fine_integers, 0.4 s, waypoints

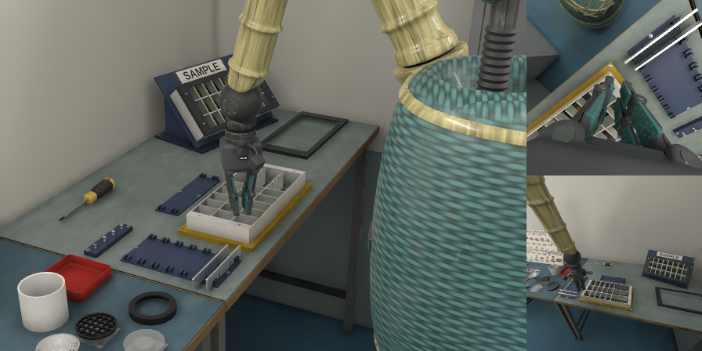R 486 -296 105, 0 -1 -100, 92 40 -1, 13. Base. Camera 185 1009 790, 17 -89 -42, -98 -20 2
48624,-29582,10524,17217,26263,-107,1300,0,0,0

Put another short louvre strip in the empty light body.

49448,-18588,10091,23101,21274,-85,1300,8,1,0
